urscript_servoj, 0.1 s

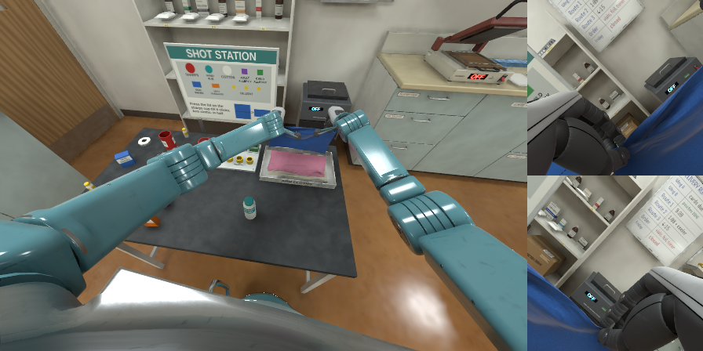R joints 62 3 -39 48 4 -39 34, 751 -101 185, 42 4 -91, 90 7 42, 0, tips 16 36 124, 21 50 125, 4 46 125. L joints 66 6 -63 50 0 -49 65, 734 92 167, 42 4 -91, -90 -8 -42, 2, tips 16 -43 122, 21 -58 125, 5 -62 124. Torso joints 358. Base. Camera 125 17 609, 61 14 -78, 22 -98 0
servoj([1.0807, 0.0493, -0.6724, 0.8353, 0.0628, -0.6892, 0.5887]) # right
rq_move(255) # right
set_thumb([0.016, 0.036, 0.124]) # right
set_index([0.021, 0.050, 0.125]) # right
set_middle([0.004, 0.046, 0.125]) # right
servoj([1.1605, 0.1002, -1.0955, 0.8765, 0.0070, -0.8490, 1.1306]) # left
rq_move(249) # left
set_thumb([0.016, -0.043, 0.122]) # left
set_index([0.021, -0.058, 0.125]) # left
set_middle([0.005, -0.062, 0.124]) # left
set_torso([0.358])
set_base([0.000, 0.000, 0.0000])

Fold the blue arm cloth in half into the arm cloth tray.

servoj([1.0795, 0.0476, -0.6725, 0.8292, 0.0599, -0.6836, 0.5905]) # right
set_thumb([0.016, 0.045, 0.121]) # right
set_index([0.021, 0.045, 0.123]) # right
set_middle([0.005, 0.043, 0.124]) # right
servoj([1.1573, 0.0968, -1.0960, 0.8673, 0.0012, -0.8414, 1.1351]) # left
rq_move(255) # left
set_thumb([0.016, -0.046, 0.121]) # left
set_index([0.021, -0.054, 0.123]) # left
set_base([0.000, 0.000, 0.0001])
